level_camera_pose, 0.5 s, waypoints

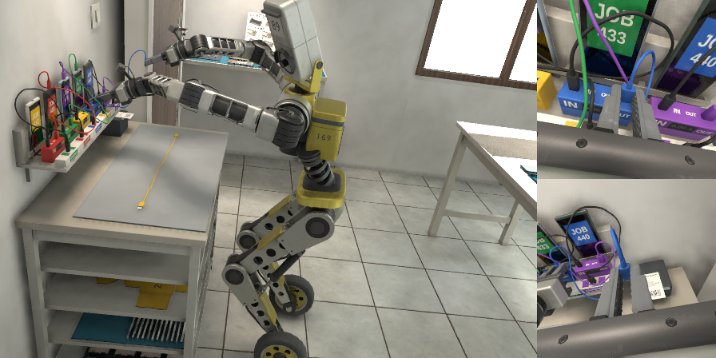R -401 472 1819, -90 43 0, 0 0 100, 11. L -537 579 1632, -92 40 -2, -2 -1 100, 15. Base. Camera 792, 6 45 89, 99 -13 0
R400618705410543500500500600011 L366645658408540498498499600015 B500500500

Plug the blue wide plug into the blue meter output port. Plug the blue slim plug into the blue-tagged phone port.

R399618705410543500500500600000 L366645658409542498498500600000
